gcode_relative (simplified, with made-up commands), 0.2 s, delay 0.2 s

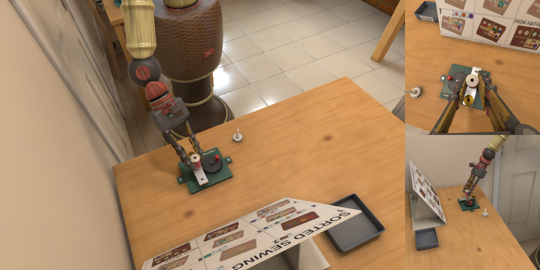R 657 -421 84, 58 1 -81, 2 -100 0, 26. Camera 1016 -604 714, -52 32 -79, 62 78 -9

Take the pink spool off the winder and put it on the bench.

G91 G1 X34.8 Y6.0 Z15.2 A0.0 B0.0 C0.0 S22.4
